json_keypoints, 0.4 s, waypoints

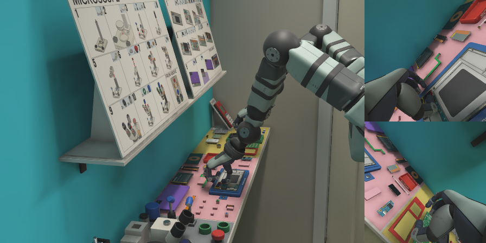R 471 -239 86, 0 1 -100, 100 1 0, 20, tips 14 16 91, 14 62 91, 5 36 62, -9 34 56. L 508 63 16, 0 0 -100, -100 -8 0, 11, tips 14 -23 91, 15 -56 91, 6 -37 62, -8 -34 55. Base. Camera 210 1266 591, 31 -91 -28, -95 -31 -5
{"right": {"points": [471.8, -240.2, 206.1, 451.5, -239.5, 86.2, 491.5, -239.0, 86.1], "thumb": [13.8, 16.5, 90.9], "index": [13.7, 61.9, 91.3], "middle": [5.2, 36.3, 62.1], "ring": [-8.5, 33.7, 55.6]}, "left": {"points": [508.1, 62.5, 136.3, 492.5, 61.8, 16.3, 523.3, 64.1, 16.3], "thumb": [14.0, -22.8, 90.8], "index": [14.7, -55.8, 91.2], "middle": [5.7, -36.9, 62.1], "ring": [-8.2, -34.0, 54.7]}, "base": [0.0, 0.0, 0.000]}

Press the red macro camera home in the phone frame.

{"right": {"points": [471.7, -240.0, 206.1, 451.3, -239.5, 86.2, 491.4, -238.9, 86.1], "thumb": [13.1, 15.7, 90.1], "index": [13.5, 61.9, 91.2], "middle": [5.2, 36.4, 62.2], "ring": [-8.5, 33.7, 55.7]}, "left": {"points": [507.5, 62.5, 140.6, 492.0, 61.7, 20.6, 522.9, 64.1, 20.6], "thumb": [14.1, -23.1, 90.8], "index": [14.7, -55.9, 91.2], "middle": [5.7, -37.0, 62.3]}, "base": [0.0, -0.2, 0.000]}
